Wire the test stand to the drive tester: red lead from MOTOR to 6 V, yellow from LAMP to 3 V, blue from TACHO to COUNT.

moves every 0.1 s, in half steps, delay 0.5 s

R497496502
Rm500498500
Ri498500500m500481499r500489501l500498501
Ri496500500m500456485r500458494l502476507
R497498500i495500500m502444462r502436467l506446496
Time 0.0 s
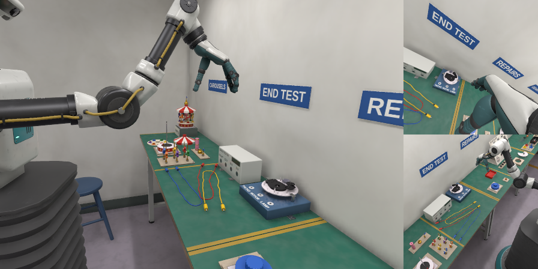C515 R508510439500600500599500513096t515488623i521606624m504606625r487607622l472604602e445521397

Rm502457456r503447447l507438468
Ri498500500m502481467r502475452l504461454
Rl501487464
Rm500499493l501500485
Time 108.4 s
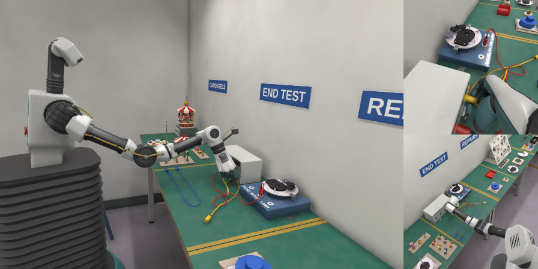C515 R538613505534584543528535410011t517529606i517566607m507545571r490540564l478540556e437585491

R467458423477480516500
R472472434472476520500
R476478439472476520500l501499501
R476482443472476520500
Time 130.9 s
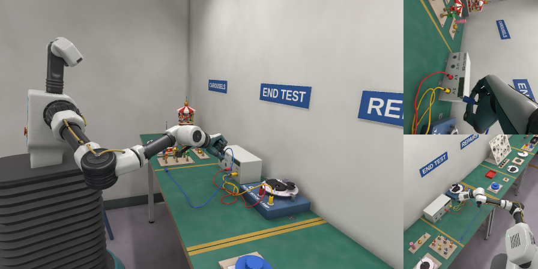C515 R525584486576565508506481598003t518534606i519558608m507545564r490543557l478542551e423570416

R571550466493490487500
R559554480t500502498i501495498
R541552492498498497500t500503498i501494497m500500499r500501499
R522540499t500504498l500500499
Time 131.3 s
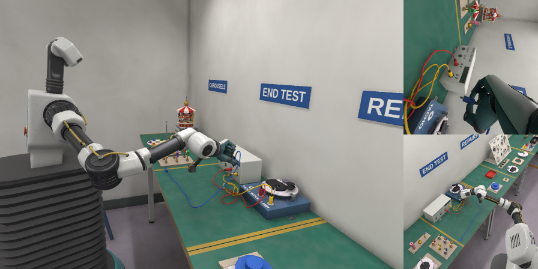C515 R537586477586549513489493599003t518534606i519558608m507545565r490542557l479542552e425571419

R506520501t500505497i501493496m500500498
R500504500t500502499i500496498
Rm500499500
Rm500500501r500500501l500500501
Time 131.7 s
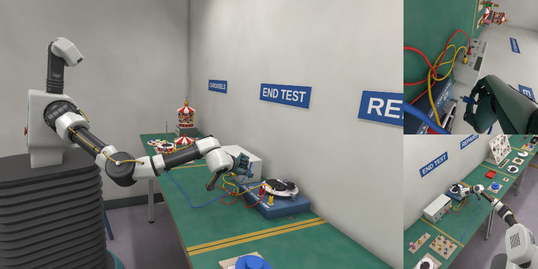C515 R551596471589543517483497598003t518534606i519558608m507545565r490542557l479542552e433578435

hold
Rm500500501
hold
hold
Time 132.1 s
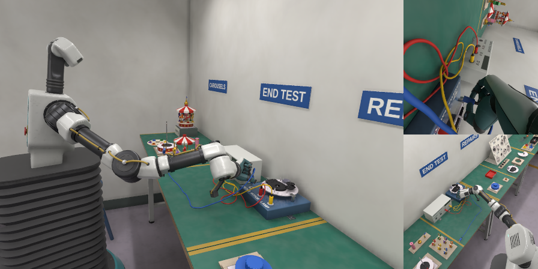C515 R554601472589542516483498598002t518534606i518557608m507545563r490543556l478542551e436578442

hold
hold
R494494499
hold
hold
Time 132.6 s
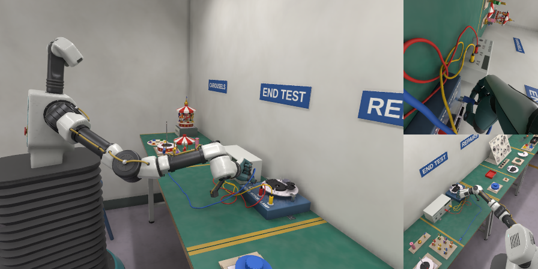C515 R554601472589543516483498598002t518533606i518558608m507544564r490543557l478542552e437578442

R494496499
R493502500499500498500
R494508502t500503498i501495498
R494510502500500497500m500500499r499500499l501500499
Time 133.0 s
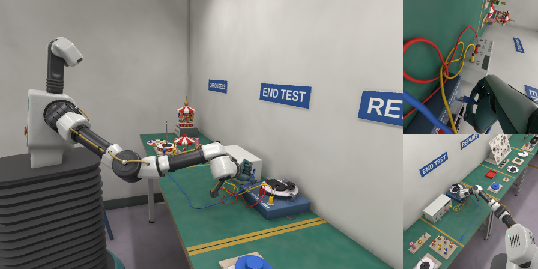C515 R554601472589543516483498599002t518533606i518558608m507544564r490543557l478542552e436578442

R494508502500500497500
R496508501
R496506501
R496504501
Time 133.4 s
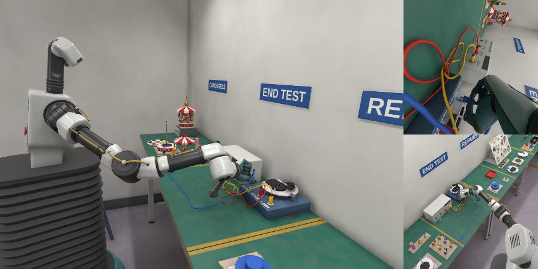C515 R553602471589542516483499599002t518533606i518558608m507544564r490543557l478542552e436578441

Ri501495497m500501499
Rt500504498i501494497r500500499
Rt500505497i501493496
Rt501506497i502492496
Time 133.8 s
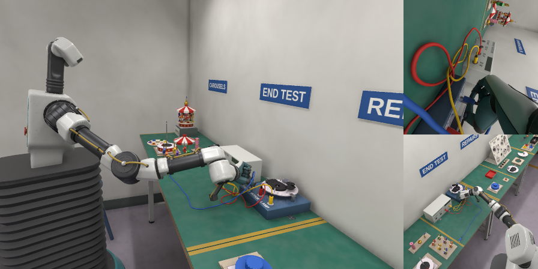C515 R553604471590541516483499599002t518534606i518557608m507544564r490543557l478542551e436579441

Rt501507496i502491495
R496500501t501508496i502490495
hold
hold
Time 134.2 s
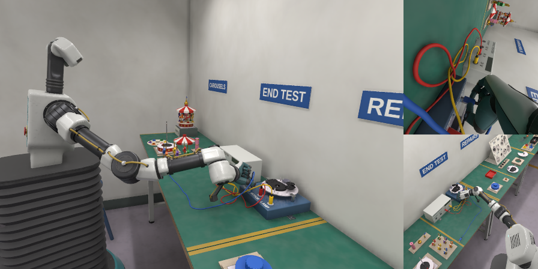C515 R553605471590541516483499599002t517534606i518557608m507545563r490543556l478542551e436579442

R496506498t502515492i503484490m500499501r500500501l500500501
R496514495t504524484i505476481
R496518495t504526482i506474479
R495524494t505527481i507473478r500500499
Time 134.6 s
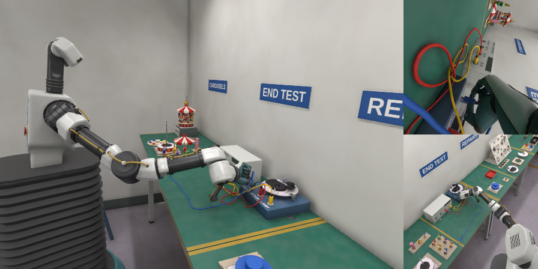C515 R553605472590541516483499599002t517534606i519557608m507545563r490543556l478542551e436579442

R497526492m500501499l500500499
R496528491t506526482r500501499
R495526494t506526481
hold
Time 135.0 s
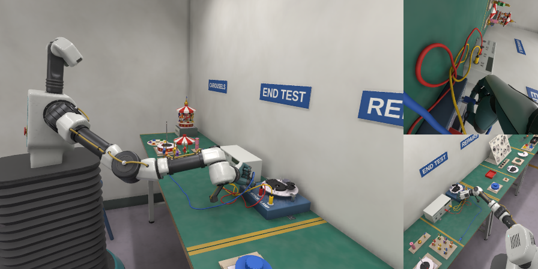C515 R553605471590541516483499598001t517535605i519557608m507544563r490543557l478542552e436579442

R495508496
R494498499
R493496500
R494496499
